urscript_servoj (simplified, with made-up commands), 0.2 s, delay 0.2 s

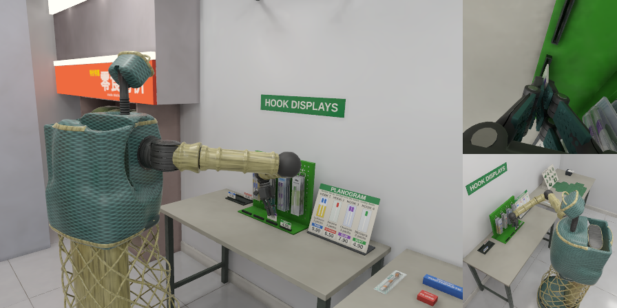R joints 86 64 74 106 71 88 -27, 666 -468 75, -8 -33 -94, 95 -30 3, 2. Torso joints 694. Base. Camera -1027 -1178 798, 85 49 -21, 50 -86 2
servoj([1.4955, 1.1174, 1.2874, 1.8426, 1.2474, 1.5381, -0.4773])
rq_move(250)
set_torso([0.694])
set_base([0.000, 0.000, 0.0000])

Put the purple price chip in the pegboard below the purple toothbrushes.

servoj([1.4960, 1.1143, 1.2872, 1.8410, 1.2468, 1.5374, -0.4752])
rq_move(255)
set_base([0.000, 0.000, 0.0004])
